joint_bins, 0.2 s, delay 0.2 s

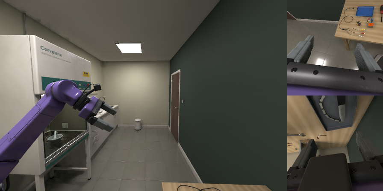R joints 137 24 -35 83 -10 -74 -37, 350 -651 146, -49 -34 -80, 56 -83 1, 94. L joints 151 76 85 92 84 110 -72, 442 365 564, 64 -46 -61, -75 -52 -40, 94. Torso joints 771. Base. Camera 131 43 704, 89 46 -7, 46 -89 0

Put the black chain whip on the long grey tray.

128 128 128 128 128 128 128 255 128 128 128 128 128 128 128 255 128 128 128 128
